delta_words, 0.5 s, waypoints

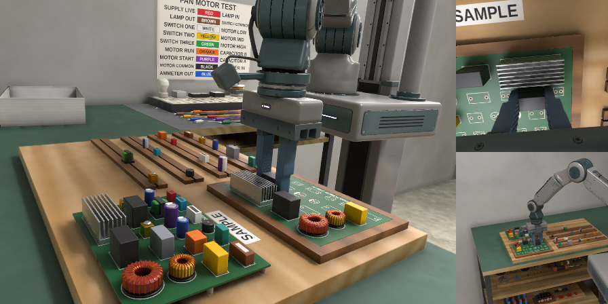R 73 168 472, 0 100 0, -56 0 83, 29. Camera 216, 2 26 96, 100 -6 0

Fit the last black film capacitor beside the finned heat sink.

R right 0 tipaway 0 open 15
